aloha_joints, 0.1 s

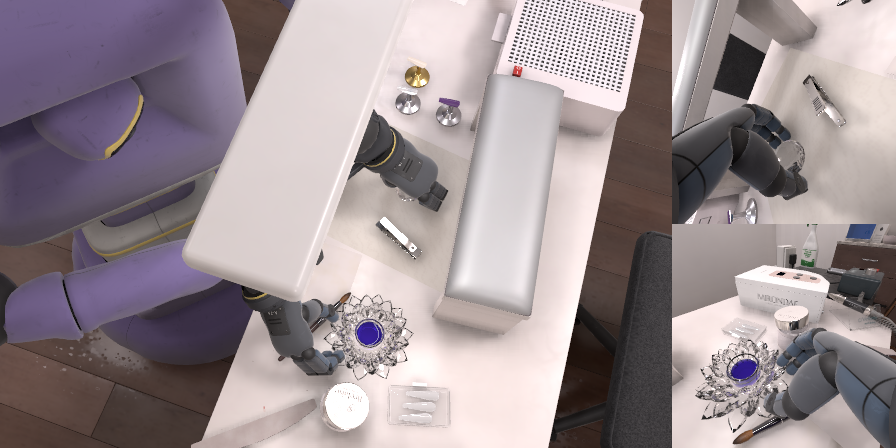R joints 68 -10 -98 73 -162 71 -41, 490 179 36, 15 55 -82, 89 -43 -12, 38, tips 17 14 105, 26 67 106, 7 67 106. L joints -8 24 -2 132 -13 -102 36, 332 391 22, -26 23 -94, -81 -59 8, 49, tips 17 -7 106, 26 -71 107, 7 -71 107. Torso joints 298. Camera 648 107 916, -32 16 -93, 44 90 0
[-0.146, 0.426, -0.031, 2.310, -0.229, -1.783, 0.628, 0.59, 0.017, -0.007, 0.106, 0.026, -0.071, 0.107, 0.007, -0.071, 0.107, 1.186, -0.181, -1.705, 1.281, -2.820, 1.245, -0.719, 0.46, 0.017, 0.014, 0.105, 0.026, 0.067, 0.106, 0.007, 0.067, 0.106, 0.298]

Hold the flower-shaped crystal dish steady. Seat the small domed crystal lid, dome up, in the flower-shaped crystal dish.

[-0.146, 0.426, -0.031, 2.310, -0.229, -1.783, 0.628, 0.57, 0.017, -0.009, 0.106, 0.026, -0.070, 0.107, 0.007, -0.071, 0.107, 1.186, -0.182, -1.705, 1.280, -2.820, 1.244, -0.719, 0.28, 0.017, 0.017, 0.105, 0.026, 0.065, 0.106, 0.007, 0.066, 0.106, 0.298]
